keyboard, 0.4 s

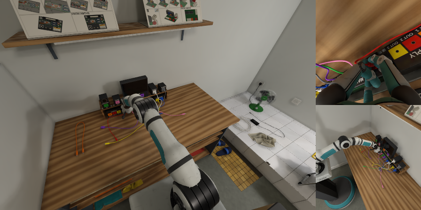R -284 830 803, -20 89 42, -38 -46 80, 31, tips 0 28 100, 7 2 145, 12 17 147, -12 17 147, -6 1 145. Base. Camera 866, 0 68 73, 100 0 0

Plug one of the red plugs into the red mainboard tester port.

> d1 f2 x2 index -1 -17 2 middle 3 -2 0 ring -3 -1 0 little -2 -16 3
